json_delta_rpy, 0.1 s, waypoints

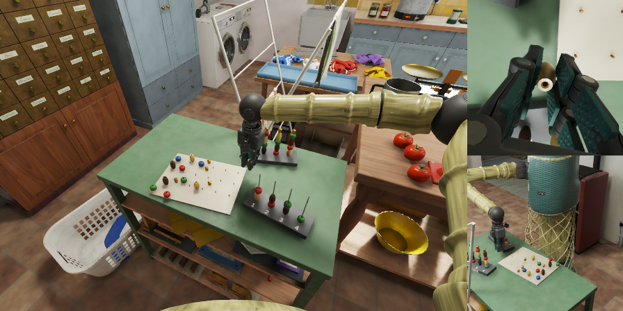R 738 -59 93, 1 0 -100, 54 84 1, 17. Base. Head 0 43. Camera 133 -1 680, 74 0 -68, 0 -100 0

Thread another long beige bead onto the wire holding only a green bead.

{"arm": {"position": {"x": -17.7, "y": -18.9, "z": 14.4}, "rotation": {"roll": -0.3, "pitch": 0.4, "yaw": 0.2}, "grip": 0.12}, "base": {"forward": 0.8, "left": 0.0, "turn_left": 0.0}}
